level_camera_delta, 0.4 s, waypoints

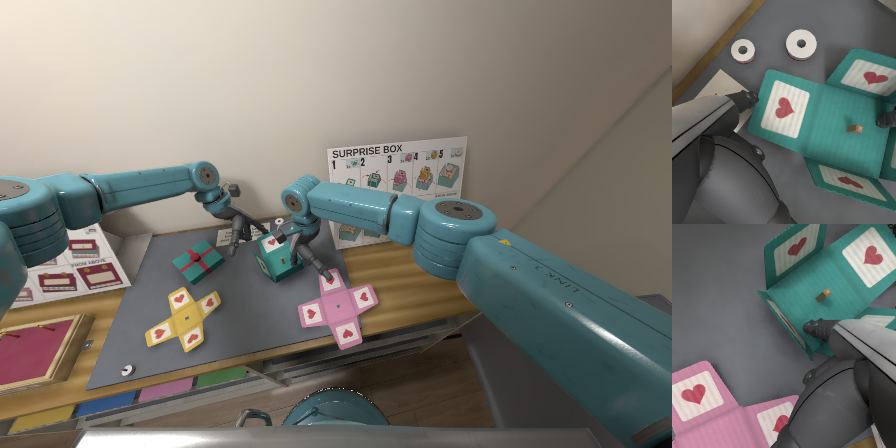R -54 525 266, 41 71 -57, -54 70 48, 96, tips 17 -31 114, 27 141 101, 5 41 64. L -241 524 343, 22 67 -71, -18 -69 -70, 96, tips 17 31 114, 26 -145 95, 6 -40 64. Base. Head 0 50. Camera 593, 0 77 64, 100 0 0

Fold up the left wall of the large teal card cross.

R502504498499500498499t500499499i500501498m500500500 L510475485500501500499t500500500i502504504m500500501 B500500500
